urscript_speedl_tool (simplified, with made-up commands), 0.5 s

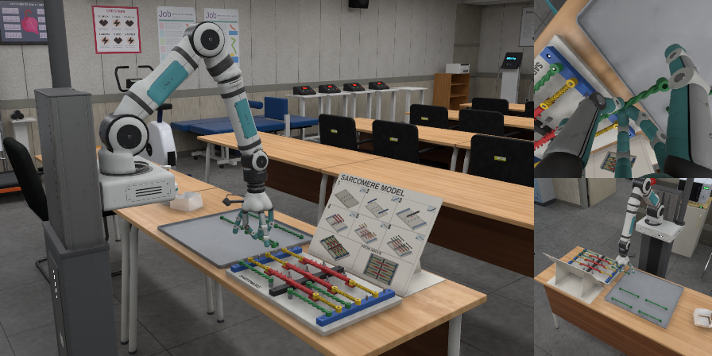R -36 597 1622, 3 100 -4, 81 0 59, 6, tips 0 -10 144, 91 -30 144, 6 10 145, -6 10 145, -93 -31 144. Base. Camera 1404, 0 24 97, 100 1 0

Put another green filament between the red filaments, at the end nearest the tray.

speedl(in_tool([-0.210, -0.062, 0.023, 0.00, 0.00, 0.00]), a=5)
rq_move(228)
set_thumb([0.000, 0.000, 0.000])
set_index([-0.001, 0.000, 0.000])
set_middle([0.000, 0.000, 0.000])
set_ring([0.000, 0.000, 0.000])
set_little([0.000, 0.000, 0.000])
set_base([0.000, 0.000, 0.000])
